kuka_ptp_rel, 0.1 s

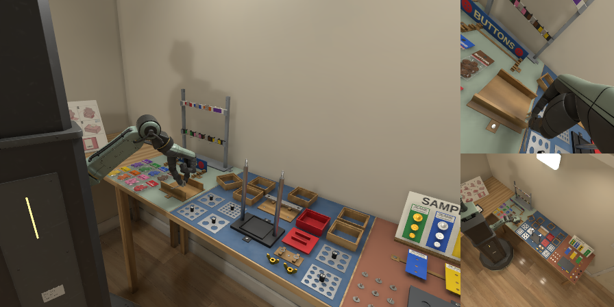R joints 107 3 123 8 -89 -24, -25 -467 85, -14 -2 -99, 12 -99 0, 0, tips 19 42 148, 22 69 150, 8 52 82, -13 49 72. Torso joints 598. Base. Camera -827 -32 552, 72 -60 -36, -63 -78 4

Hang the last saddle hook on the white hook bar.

PTP_REL {A1 -1.08, A2 2.40, A3 0.43, A4 -0.63, A5 -2.71, A6 1.16}
SET_middle({middle_x 0.0, middle_y -0.1, middle_z -2.6})
SET_ring({ring_x 0.0, ring_y 0.3, ring_z -1.9})
